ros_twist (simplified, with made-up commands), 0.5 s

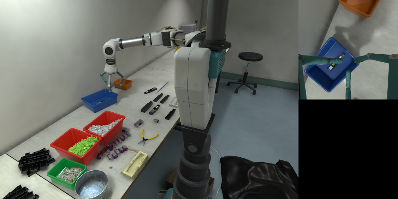R 658 -297 78, 12 -2 -99, -99 5 -12, 36, tips 0 -25 167, 21 12 167, -21 13 167. Base. Camera -105 569 657, 42 -76 -50, -88 -47 -2

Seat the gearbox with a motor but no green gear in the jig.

twist: {linear: {x: -0.039, y: -0.067, z: 0.001}, angular: {x: -0.02, y: 0.00, z: 0.72}}
gripper: {position: 0.037}
thumb: {thumb_x: 0.000, thumb_y: 0.000, thumb_z: 0.000}
index: {index_x: 0.000, index_y: 0.000, index_z: 0.000}
middle: {middle_x: 0.000, middle_y: 0.000, middle_z: 0.000}
cmd_vel: {linear: {x: 0.000, y: 0.000}, angular: {z: 0.000}}
